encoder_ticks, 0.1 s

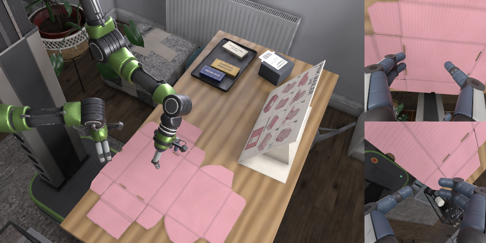R joints -36 -13 106 19 -97 80, 330 -56 876, 26 -24 -93, 69 -63 36, 47, tips 0 -33 130, 12 31 131, -12 31 131. L joints -13 11 78 39 -84 96, 518 56 875, 0 2 -100, -7 -100 -2, 78, tips 0 49 145, 12 -47 147, -12 -47 147. Torso joints 755. Base. Camera 850 -451 1900, -28 53 -80, 86 51 3
1638,1899,3259,2262,944,2957,47,0,-33,130,12,31,131,-12,31,131,1905,2177,2936,2487,1088,3144,78,0,49,145,12,-47,147,-12,-47,147,755,0,0,2048

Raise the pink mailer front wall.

1639,1899,3272,2263,931,2961,47,0,-33,130,12,32,131,-12,32,131,1904,2176,2951,2486,1078,3153,79,0,49,146,12,-47,147,-12,-47,147,732,0,0,2048
